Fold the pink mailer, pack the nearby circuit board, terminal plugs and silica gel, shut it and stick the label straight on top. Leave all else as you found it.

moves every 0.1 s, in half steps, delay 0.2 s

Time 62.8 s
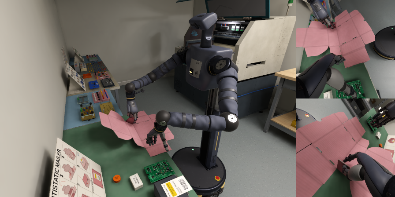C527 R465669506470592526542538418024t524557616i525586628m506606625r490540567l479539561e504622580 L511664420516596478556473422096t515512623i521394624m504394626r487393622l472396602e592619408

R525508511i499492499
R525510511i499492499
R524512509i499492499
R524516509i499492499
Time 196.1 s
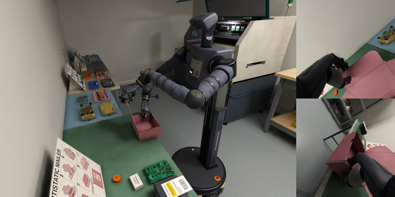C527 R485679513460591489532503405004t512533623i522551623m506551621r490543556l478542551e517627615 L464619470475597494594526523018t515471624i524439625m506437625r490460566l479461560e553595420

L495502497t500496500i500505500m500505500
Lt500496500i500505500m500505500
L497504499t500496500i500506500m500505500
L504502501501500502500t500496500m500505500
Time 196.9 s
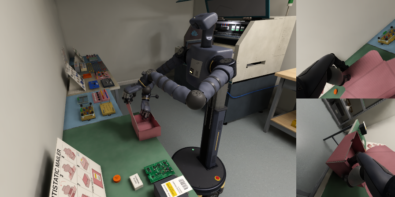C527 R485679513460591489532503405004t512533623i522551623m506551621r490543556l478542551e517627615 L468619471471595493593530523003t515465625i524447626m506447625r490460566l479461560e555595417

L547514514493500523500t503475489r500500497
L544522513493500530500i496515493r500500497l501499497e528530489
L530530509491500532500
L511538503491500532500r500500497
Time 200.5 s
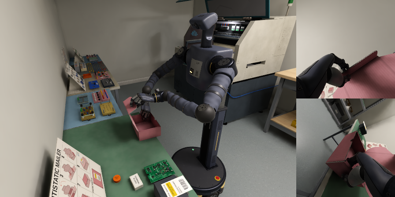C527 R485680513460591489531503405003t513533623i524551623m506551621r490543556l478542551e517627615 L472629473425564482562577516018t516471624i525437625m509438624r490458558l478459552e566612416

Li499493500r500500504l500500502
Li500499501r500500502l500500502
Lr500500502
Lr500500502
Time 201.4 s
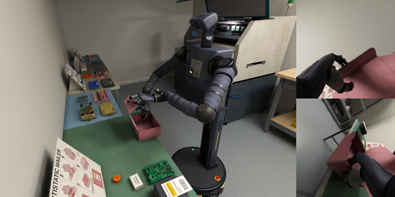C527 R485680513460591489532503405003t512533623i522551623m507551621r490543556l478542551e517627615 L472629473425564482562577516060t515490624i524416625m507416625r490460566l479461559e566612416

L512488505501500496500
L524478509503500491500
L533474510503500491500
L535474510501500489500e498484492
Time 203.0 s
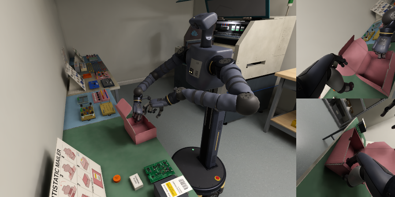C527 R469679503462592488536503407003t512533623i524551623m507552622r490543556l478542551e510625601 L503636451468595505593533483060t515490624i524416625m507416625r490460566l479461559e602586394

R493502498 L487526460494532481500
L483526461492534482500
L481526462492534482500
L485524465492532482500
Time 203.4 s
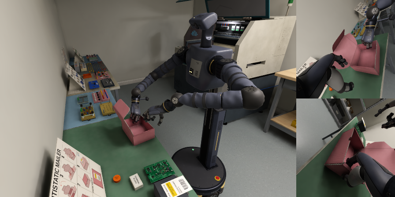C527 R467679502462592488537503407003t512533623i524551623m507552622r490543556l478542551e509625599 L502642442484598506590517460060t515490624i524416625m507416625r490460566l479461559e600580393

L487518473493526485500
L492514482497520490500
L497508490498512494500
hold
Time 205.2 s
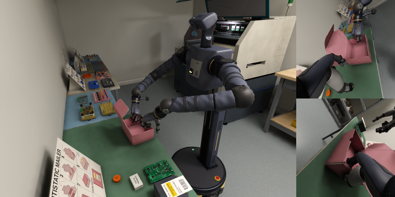C527 R467679502461592488537503407003t512533623i524551623m505552622r490543556l478542551e509625600 L500646435496600503581505441077t514499625i521412626m504404626r490462571l480462563e593580395

Li501482493m500482495r499495510l498496509
Li501482492m500486497r500494510l499495509
Li501484492m500491498r500493510l499494508
Li501490494m500493498r500492510l500493508
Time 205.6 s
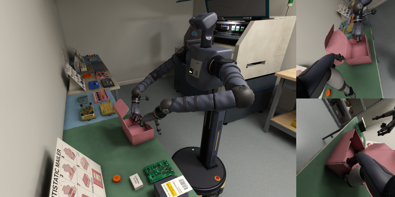C527 R467679502461592488537503407003t512533623i524551623m505552622r490543556l478542551e509625600 L500646435496600503581505441096t511515621i523386619m504380621r488457585l477458576e593580395

Ri495483491 Li501495496m500493498r500490509l500492508
Lr500489509l500491507
Li500498499r500488508l499490506
Lr499488507l499490506
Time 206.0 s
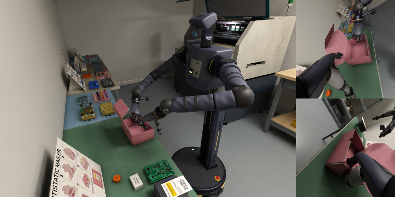C527 R467679502461592488537503407003t512533623i524551623m505552622r490543556l478542551e509625600 L500646435496600503581505441096t511516621i524372612m504370619r489446597l477449586e593580395

Lr499487506l499489505
Rt510539479i495482490m500485490 Lr499486505l499488504
R503500501500502500500 Lr500485504l498488503
R504500501500506500500 Lr500485503l498487502
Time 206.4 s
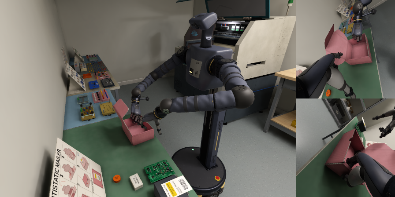C527 R467679502461592488537503407003t512533623i524551623m505552622r490543556l478542551e509625600 L500646435496600503581505441096t511516621i524371611m504369618r488430607l475436594e593580395

R507500502500508500500 Lr499484502l498487501
R507500502500508500500 Lr499488502l498490501
R507500502500510500500 Lr499491502l499493501
R506500500500508500500 Lr500493502l499495501
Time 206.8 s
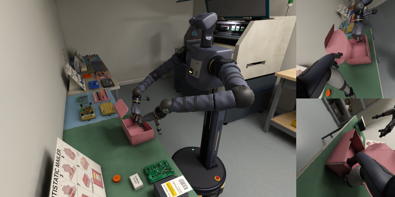C527 R468679503461592490533503406003t512533623i522551623m505552622r490543556l478542551e510626601 L500646435496600503581505441096t511515621i524371611m504369618r487410611l473419597e593580395

R504500501500506500500 Lr500494502l499495501
Lr500494501l499496501
Lr500494501l500496501
Lr500494501l500496501
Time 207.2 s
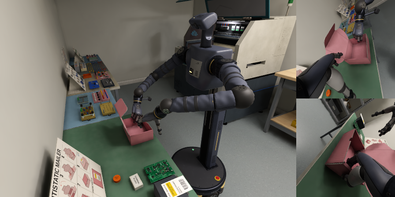C527 R470679503461592492528503404003t512533623i522551623m505552622r490543556l478542551e511627601 L500646435496600503581505441096t511516621i524371611m504369618r487401614l471412598e593580395

Lr500494501l500496501
Lr499494501l499496501
Lr499494500l499495500 B507500500
Lr499494500l499495500 B521500500
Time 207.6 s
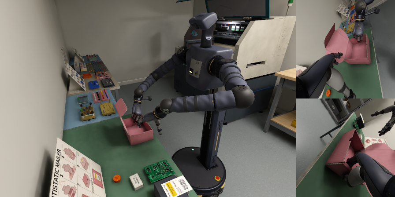C527 R470679503461592492528503404003t512533623i522551623m505552622r490543556l478542551e511627601 L500646435496600503581505441096t511516621i524371611m504369618r487393615l471406599e593580395

Lr500494500l499495500 B533500500
Lr500494500l499495500 B535500500
Lr500494499l499495499 B527500500
Lr500494499l499495499 B512500500
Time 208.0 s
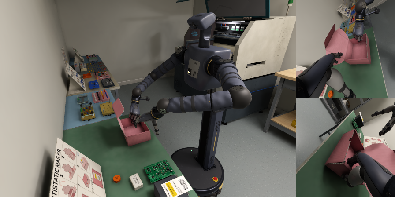C527 R461679500460591492528503404003t512533623i522551623m505552622r490543556l478542551e500627598 L491646432496600503581505441096t511516621i524371611m504369618r486385615l470400600e582580391

Lr500494498l499495498
Lr500494498l499495498
R515500508501500502500 Lr499494498l499495498
R500500500 Lr499495498l499496498
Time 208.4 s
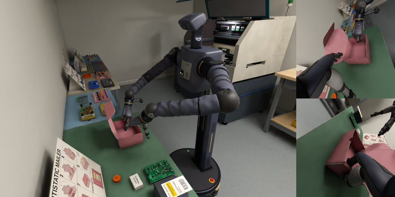C527 R454679498461592492528503404003t512533623i522551623m505552621r490543556l478542551e497627597 L484647430497600503581504441096t511516621i524371611m504369618r485377614l468393598e579580390

Lr499496498l499496498
Lr500498499l499496498
Ll499496498
Rt509539480m499486492 Ll499496497
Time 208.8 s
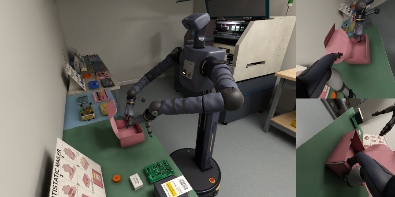C527 R455679498460591492528503404003t512533623i522551623m505552621r490543556l478542551e497627596 L485646430497600503581505441096t511516621i524371611m504369618r484370611l467387595e579580390

hold
Rt506529487i497486493m499490494 L501502496500502500500i500499499
Rt501509497i499496498m499496498 L507510481500508500500t501500501
Rt500499500i500501500m499500500 L522516464500516500500i500498499
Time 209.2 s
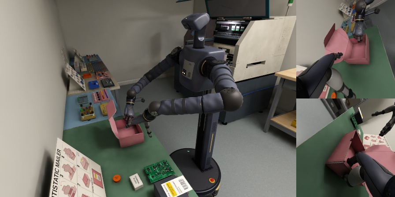C527 R456679498460591492528503404003t513534623i522551624m507552622r490543556l478542551e497627597 L486646430496600503581505441096t511516621i524371611m504369618r485370611l465383592e579580390

Rt501498500i501502500m500502500 L540524443500526500500t499500500
Rt501497500i501503500m500503500 L550530427500532500500
Rt501497500i500505500m500505500r500500501 L553532422500536500500t499500500i500501501
Rt502488501i501518501m500515502r500499502l500500503 L552534420500538500500
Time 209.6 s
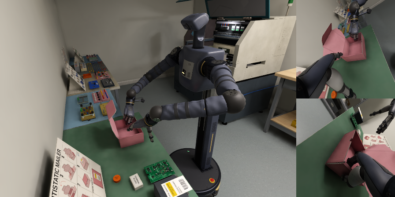C527 R456679498460591492528503404008t512530623i522553624m505554622r490543556l478542551e497627597 L492650421497600504571505430096t511516621i524370610m504369618r485370611l465382592e585584389

Rt502484501i501523502m500522503r500498506l501498505 L550534421500536500500e504512501
Rt502487501r500499504l501497506 L550536425500534500500i500500499e496508501
R500498500t501494500i500509500m501511501r500497504l501499503 L542546440500530500500i500499499
R500492500i500503500r500498503l500500502 L530554457498522501500i500498498
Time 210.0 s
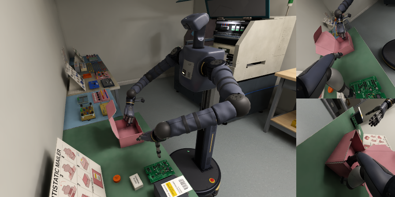C527 R456679498460591492528504404040t514518624i523573625m506572625r490541560l478541555e497627597 L503657403498600505549505413096t511516621i524371611m504369618r485370611l465382592e587587389

R498476501r500499503l500500502 L514550477498512501500i500497498
R500458500i500501500 L502538493
R500442500r500500502 L500518500
R499436504500502500500r500500502 L501504502
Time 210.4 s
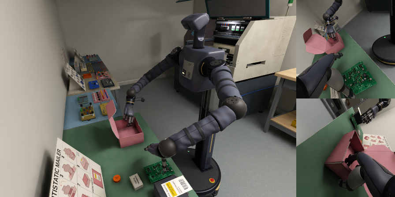C527 R455676498460591492528504404050t515514624i523579625m507579625r490539564l478540558e496625597 L509668395498600505537506407096t511516621i524371612m504369618r485370611l465382592e584592390

R497436516499506498500r500501501l501499501
R491440530499514498500r500501501
R483446552497524497500
R478452568497532497500
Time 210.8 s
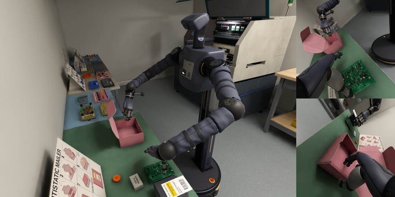C527 R455662500460592493524503403050t515514624i523579625m507579625r490540566l479539559e494620601 L509670395498600505537505407096t511516621i524370610m504369618r485370611l465382592e584592390

R478458568497536497500
R481466559497536497500
R486476540499536498500
R490482526499536498500
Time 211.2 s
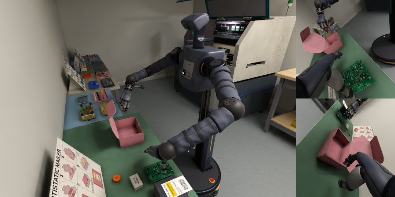C527 R450652514462592500500500400050t515514624i523579625m507579625r490540566l479539560e496617612 L509669396498600505537505407096t511516621i524370610m504369618r485370611l465382592e584592390

R492486520500536500500
R492490520500536500500
R492488520500536500500
R492488520500534500500
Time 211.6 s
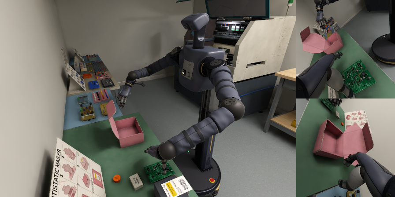C527 R448648521464593510473500404050t515514624i523579625m507579625r490540566l479539560e498617613 L509670395498600505537505407096t511516621i524370610m504369618r485370611l465382592e584592390

R494490514500528500500
R495494510503520501500
hold
R501498502500502500500
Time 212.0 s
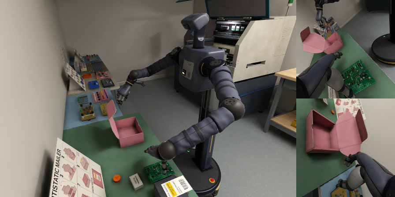C527 R447646525467593518451499413050t515514624i523579625m507579625r490540566l479539560e498619612 L509669396498600505537505407096t511516621i524370610m504369618r485370611l465382592e584592390

hold
hold
L502510499
L502522499
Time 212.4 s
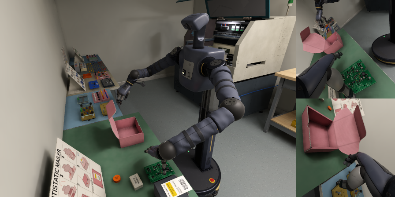C527 R447646526468593519449500414050t515514624i523579625m507579625r490540566l479539560e498619612 L509669396498600505537505407096t511516621i524370610m504369618r485370611l465382592e584592390

L504536499500498500500
L506544498
R500500500 L504540499
L500530500
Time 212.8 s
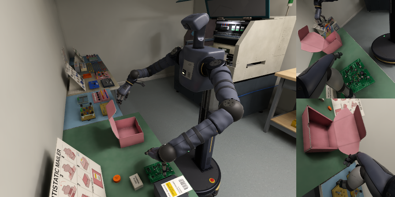C527 R447646525468593519449500414050t515514624i523579625m507579625r490540566l479539560e498619612 L509675395498600505538505408096t511516621i524370610m504369618r485370611l465382592e582595391

L500524500
L500522500
L500518500
L502512499
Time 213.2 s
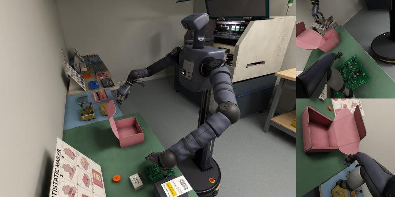C527 R447646525468593519449500414050t515514624i523579625m507579625r490540566l479539560e498619612 L510682395498600505538505408096t511516621i524370610m504369618r485370611l465382592e580598393

hold
hold
hold
hold
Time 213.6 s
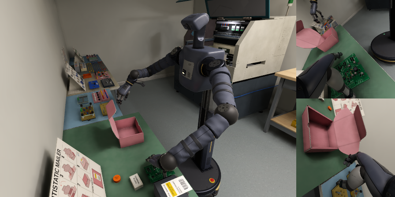C527 R447646525468593519449500414050t515514624i523579625m507579625r490540566l479539560e498619612 L510684395498600505538505408096t511516621i524370610m504369618r485370611l465382592e580599393

Lt500497501i499505504m500507503r501506504
Lt501496502m500508504r502507504
Lt502495502i499507505m499508504r501507504
Li500507504m499508503r500507504
Lt501496501i500507504m500508503r500507504
Lt500498500i500507504m500508503r500507504
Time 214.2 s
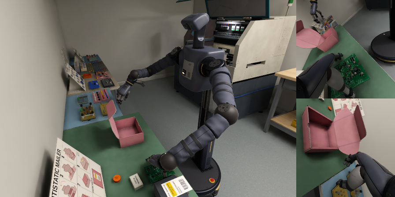C527 R447646525468593519449500414050t515514624i523579625m507579625r490540566l479539560e498619612 L510684395498600505538505408096t512511623i523376615m504377623r486377615l465382592e580599393

Lt500499500i499507504m500508503r500508503
Lt500501499i499507503m500508502r500508503
Li499507503m500508502r500508503
Li500507503m500508502r501508502
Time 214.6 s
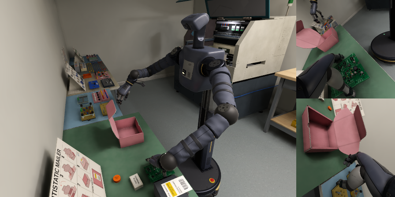C527 R447646525468593519449500414050t515514624i523579625m507579625r490540566l479539560e498619612 L510684395498600505538505408096t512509623i522385620m503388626r486387620l465382592e580599393

Lt500501500i500508503m500508502r501508502
Lt499500500i500508502m500508501r501507502
Lt500501500i499506502m500508501r500508502
Lt501499500i499508502m500508501r500508502
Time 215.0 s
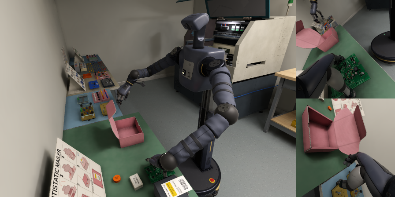C527 R447646525468593519449500414050t515514624i523579625m507579625r490540566l479539560e498619612 L510684395498600505538505408096t513512622i522394624m503397629r487396623l465382592e580599393

Lt503495501i499508502m500508501r500508501
L500498500i500506501m501508500
L500494500t499493501i500504501m501508500e499490498
L500484500t496494501
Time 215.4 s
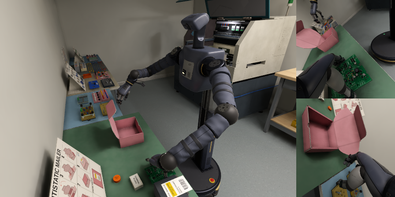C527 R447646525468593519449500414050t515514624i523579625m507579625r490540566l479539560e498619612 L510684395498600505538505408096t515515622i521400625m503403630r487402624l465382592e580599393

L499474503
L497460511
L493446523
L486436540
